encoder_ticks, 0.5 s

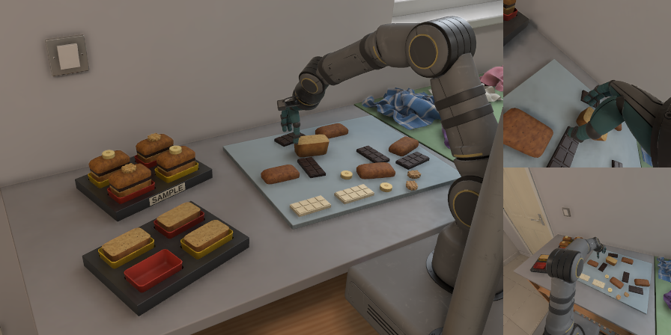R joints -8 27 0 96 -29 25 43, 590 52 100, 0 0 -100, 98 -21 0, 56, tips 13 5 104, 18 73 105, 4 73 105. Torso joints 535. Base. Camera -397 692 693, 76 -41 -51, -47 -88 1
1955,2350,2048,3136,1718,2336,2537,56,13,5,104,18,73,105,4,73,105,535,0,0,2048

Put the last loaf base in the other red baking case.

2093,2422,2082,3061,1781,2315,2403,56,13,4,104,18,73,105,4,73,105,535,0,0,2048
